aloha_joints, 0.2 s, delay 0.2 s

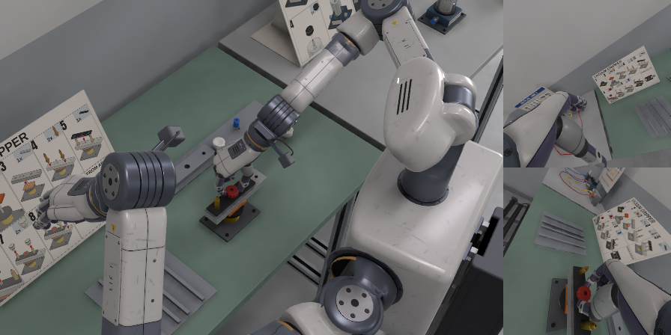R joints 94 52 -124 120 51 -30 40, 457 -136 106, -1 0 -100, 65 76 -1, 14, tips 14 27 124, 15 66 125, 6 45 63, -10 42 56, -22 42 51. L joints 101 65 -44 110 87 -115 40, 432 341 548, 0 0 -100, -100 0 0, 96, tips 15 12 123, 21 -106 124, 4 -106 125, -13 -107 122, -28 -104 102. Torso joints 809. Base. Camera -26 794 1435, 27 -58 -76, -87 -49 6
[1.769, 1.135, -0.761, 1.917, 1.525, -2.006, 0.697, 1.00, 0.015, 0.012, 0.123, 0.021, -0.106, 0.124, 0.004, -0.106, 0.125, -0.013, -0.107, 0.122, -0.028, -0.104, 0.102, 1.646, 0.912, -2.166, 2.099, 0.885, -0.525, 0.695, 0.14, 0.014, 0.027, 0.124, 0.015, 0.066, 0.125, 0.006, 0.045, 0.063, -0.010, 0.042, 0.056, -0.022, 0.042, 0.051, 0.809, 0.000, 0.000, 0.000]

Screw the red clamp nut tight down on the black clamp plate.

[1.763, 1.138, -0.760, 1.920, 1.523, -2.002, 0.695, 1.00, 0.015, 0.012, 0.123, 0.021, -0.106, 0.124, 0.004, -0.106, 0.125, -0.013, -0.107, 0.122, -0.028, -0.104, 0.102, 1.383, 0.820, -1.900, 2.216, 0.506, -1.243, 1.606, 0.00, 0.016, 0.043, 0.120, 0.018, 0.049, 0.120, 0.006, 0.045, 0.063, -0.011, 0.042, 0.056, -0.022, 0.042, 0.050, 0.810, 0.000, 0.000, 0.000]
